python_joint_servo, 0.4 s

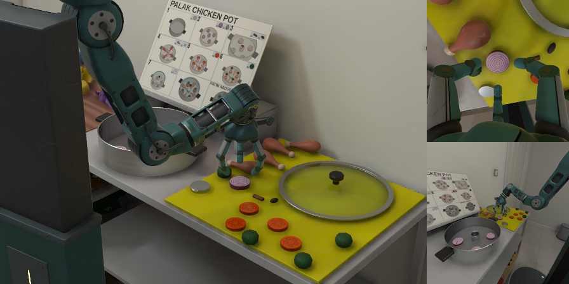R joints 28 15 95 33 -87 126, 476 -140 70, 0 0 -100, -86 -52 0, 68, tips 0 -42 152, 36 21 152, -37 21 153. Torso joints 781. Base. Camera -947 -932 978, 76 47 -46, 53 -85 1
arm.servo_j([0.484, 0.260, 1.660, 0.582, -1.521, 2.206])
arm.gripper.move(0.068)
arm.move_thumb(0.000, -0.042, 0.152)
arm.move_index(0.036, 0.021, 0.152)
arm.move_middle(-0.037, 0.021, 0.153)
torso.move(0.781)
base.move(0.000, 0.000, 0.000)

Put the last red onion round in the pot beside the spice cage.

arm.servo_j([0.482, 0.241, 1.540, 0.590, -1.405, 2.129])
arm.move_thumb(0.000, -0.043, 0.152)
arm.move_middle(-0.037, 0.022, 0.153)
